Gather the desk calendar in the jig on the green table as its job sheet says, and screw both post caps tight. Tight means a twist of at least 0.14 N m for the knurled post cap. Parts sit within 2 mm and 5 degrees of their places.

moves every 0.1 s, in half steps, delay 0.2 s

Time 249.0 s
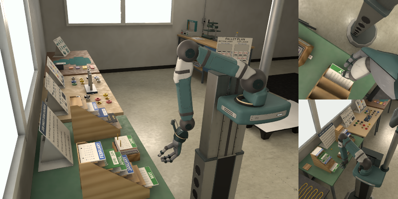C523 R523695518416554488552584513014t515532625i522561625m504561625e546555517

R500504500
R498522490501496498500
R494542478500494496500
R489560469501492492500
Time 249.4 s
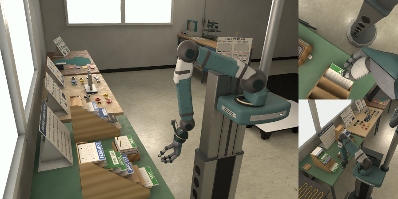C523 R523696518416554488552584513014t515532625i522561625m504561625e546555517

R486568468500490489500
R483558475501492487500
R481542483502496486500
R484524491501498487500
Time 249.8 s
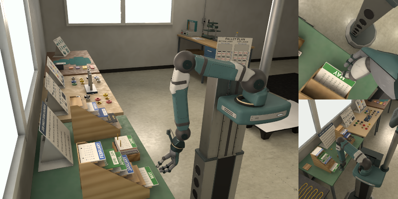C523 R520710512421559483557581517014t515532625i522561625m504561625e542566512

R489514495502500490500
R494506498500500496500
hold
hold
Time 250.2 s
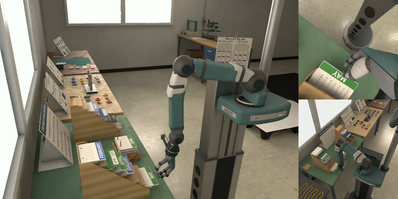C523 R517715510426565483563576518014t515532625i522561625m504561625e542571510

hold
hold
R489504495
R478506490501498498500
R475506491
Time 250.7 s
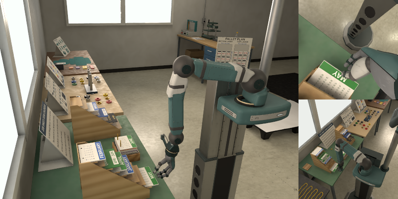C523 R517715510426565483563576518014t515532625i522561625m504561625e542571510

R479504493500498500500
R479502493
R483500493
R489500495
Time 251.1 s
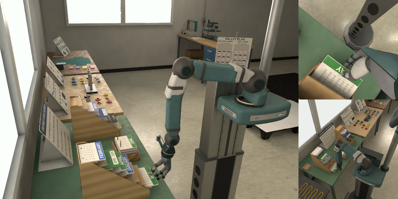C523 R512716508427566482563575519014t515532625i522561625m504561625e541572509

hold
hold
hold
Rt500506500i500496500m500496500
hold
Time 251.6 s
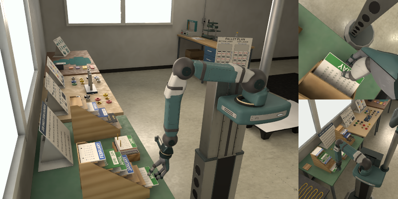C523 R510716507427566482563575519014t515532625i522561625m504561625e541573509

Rt500506500i500495500m500496500
Rt500501500i499500500m500495501
Rt501506498i499497499m500499500
Rt502514495i499492497m501498498
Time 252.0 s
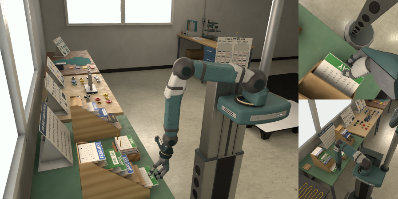C523 R510716507427566482563575519008t515536625i522559626m504558625e541573509

Rt502521492i499487495m501496496
Rt502521492i499486495m501494497
R504500502500500504500m500494497
R509500504499500513500t502519492
R517500507498500521500m500494497
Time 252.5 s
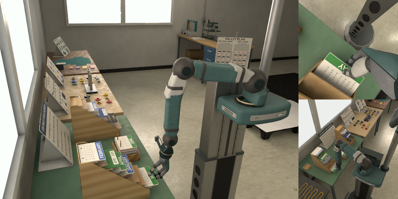C523 R510716507427565482563576519004t515539624i521557625m504557625e541572509

R518500508498500525500
R518500508497500527500
R521502507497500527500
R523502508496502529500
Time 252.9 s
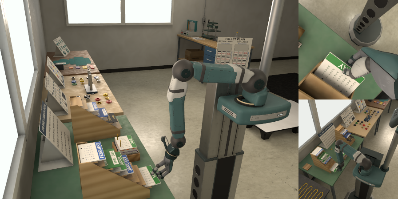C523 R513716508417552481549585518001t515541623i520556625m504556624e541575509

R525502509496502529500
R528502510496502529500
R534502513497502527500
R542502514499502523500
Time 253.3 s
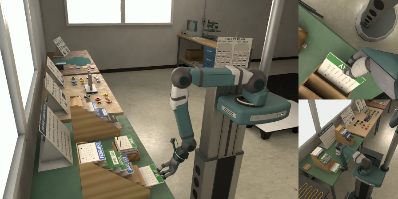C523 R517715510407533481530594515000t515541623i520556625m504555624e540583510

R555500519498504519500
R562488523498506519500
R565470522499506523500
R540448513498504521500
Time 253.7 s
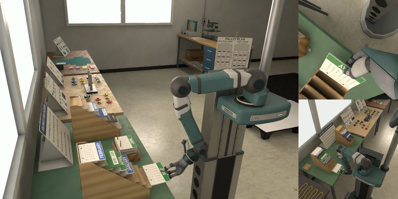C523 R526715513403518482516598513000t515541623i520555625m504555624e540595512

R498430499499500513500
R469428491
R468442488499498502500t501516493
R480464491500498500500
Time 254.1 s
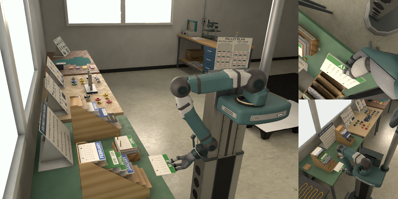C523 R532702515401505484504599512000t515541623i520555625m504555624e540596514

hold
R498498499
hold
hold
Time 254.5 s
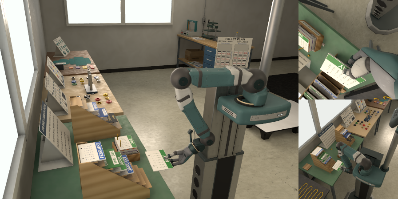C523 R529695514402506483504599512000t515541623i520555625m504555624e540585512

B497500500
B489500500
B477500500
B465500500
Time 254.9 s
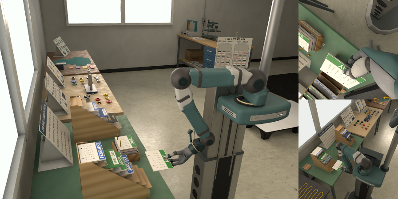C523 R528695515402505483503599512000t515541623i520555625m504555624e539585513

B455500500
B446500500
B440500500
B437500500
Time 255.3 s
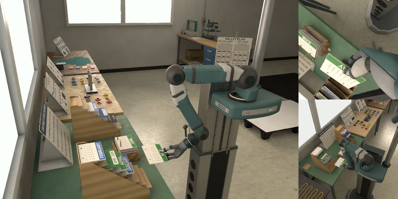C523 R524695528402505483503599512000t515541623i520555625m504555624e535585526

B436500500
B437500501
B441500501
B447500500
